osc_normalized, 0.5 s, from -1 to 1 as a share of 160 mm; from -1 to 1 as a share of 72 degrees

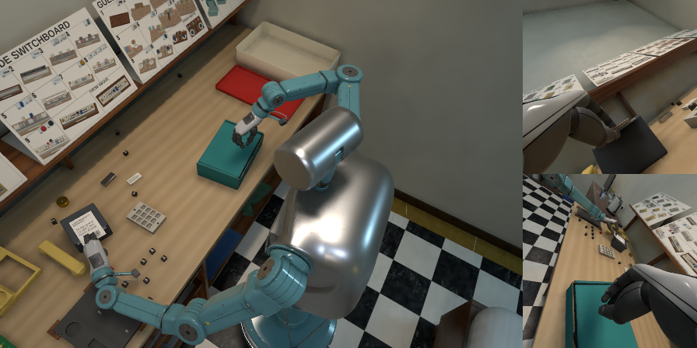R 400 -251 978, -1 0 -100, 65 76 -1, 4, tips 15 37 124, 21 56 125, 4 56 125. L 685 270 880, 68 -50 -53, -49 22 -84, 0, tips 16 -41 124, 16 -55 125, 7 -44 69. Base. Camera 51 552 2017, 18 -55 -81, -90 -42 8

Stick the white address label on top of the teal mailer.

[0.000, 0.000, 0.000, 0.000, 0.000, 0.000, 0.92, 0.000, 0.000, 0.000, 0.000, 0.000, 0.000, 0.000, 0.000, 0.000, -0.008, 0.002, 0.074, 0.000, 0.000, 0.000, 1.00, 0.000, 0.000, 0.000, 0.000, 0.000, 0.000, 0.000, -0.001, -0.014, 0.000, 0.000, 0.000]
